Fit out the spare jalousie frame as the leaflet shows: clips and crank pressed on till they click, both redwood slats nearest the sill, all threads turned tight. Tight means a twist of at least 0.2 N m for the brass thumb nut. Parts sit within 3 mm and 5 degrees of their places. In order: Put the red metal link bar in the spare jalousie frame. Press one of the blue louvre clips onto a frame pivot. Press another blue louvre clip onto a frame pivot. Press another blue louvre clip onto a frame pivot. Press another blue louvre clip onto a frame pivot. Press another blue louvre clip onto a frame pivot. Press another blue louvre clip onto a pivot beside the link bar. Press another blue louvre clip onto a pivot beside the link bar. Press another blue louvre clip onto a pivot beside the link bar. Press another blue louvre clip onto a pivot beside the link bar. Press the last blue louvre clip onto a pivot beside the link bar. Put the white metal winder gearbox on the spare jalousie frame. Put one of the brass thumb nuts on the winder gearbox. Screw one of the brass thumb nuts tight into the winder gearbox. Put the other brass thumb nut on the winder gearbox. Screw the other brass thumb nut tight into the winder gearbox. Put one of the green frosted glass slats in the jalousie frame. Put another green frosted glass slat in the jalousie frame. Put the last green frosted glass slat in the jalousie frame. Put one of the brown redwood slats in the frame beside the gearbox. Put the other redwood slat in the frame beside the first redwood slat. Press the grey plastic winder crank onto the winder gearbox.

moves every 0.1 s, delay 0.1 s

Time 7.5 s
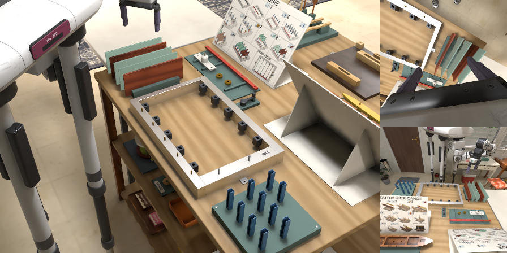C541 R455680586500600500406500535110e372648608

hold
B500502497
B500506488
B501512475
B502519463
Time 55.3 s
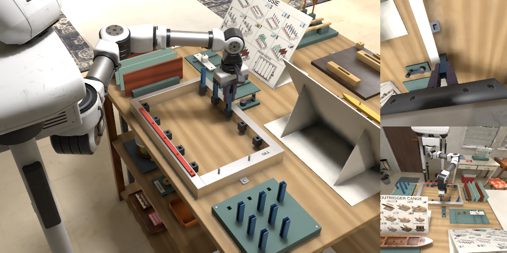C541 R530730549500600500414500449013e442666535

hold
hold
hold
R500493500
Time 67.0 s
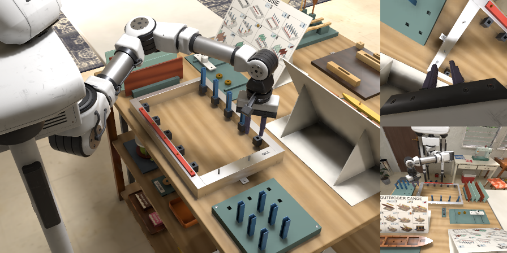C541 R544713484500600500404500530032e464655527

R503513438499531501500
R503513438499531501500
R503513440500530500503
R503513442500529500500
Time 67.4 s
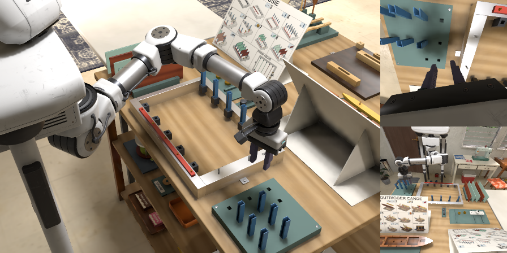C541 R546718457499600500427500569035e479659519

R502518455499523500500
R501527476499512500500
R500531493
R500527499
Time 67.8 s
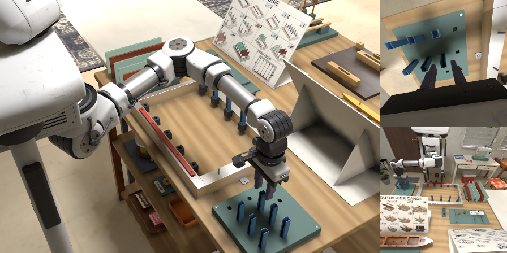C541 R547728442499600500448500586035e490664511

R500519500500500499500
R499511500
R500505501500500500500
R500502501
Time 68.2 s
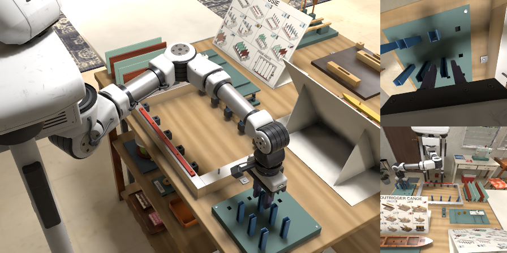C541 R547735442500600500449500586035e491668511

hold
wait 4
R500501500500500500465
hold
hold
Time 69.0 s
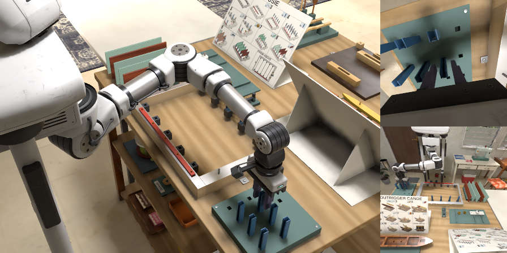C541 R547735442500600500448500586035e491668511

hold
hold
hold
hold
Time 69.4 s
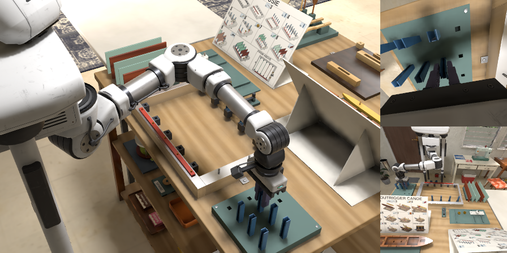C541 R547735442500600500448500586014e491668511

hold
R500498500
R500488500
R500475502
